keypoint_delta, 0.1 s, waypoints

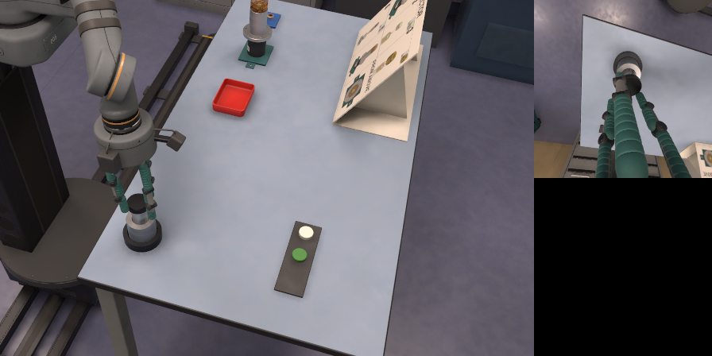R -185 916 716, 8 99 -9, -66 12 74, 51. Camera 1904, 5 75 65, 100 -6 0

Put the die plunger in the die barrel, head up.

R500503500492502509507498492
